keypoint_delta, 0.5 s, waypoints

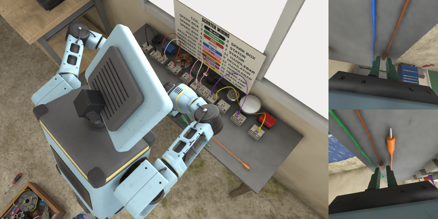R 16 1164 453, 46 77 -45, 70 0 71, 18. L -341 1166 809, -46 76 45, -71 -1 -70, 18. Base. Camera 1189, -9 91 41, 100 10 0

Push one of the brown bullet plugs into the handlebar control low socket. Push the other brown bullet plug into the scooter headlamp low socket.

R501511500498500500499500499 L501512500 B500500500
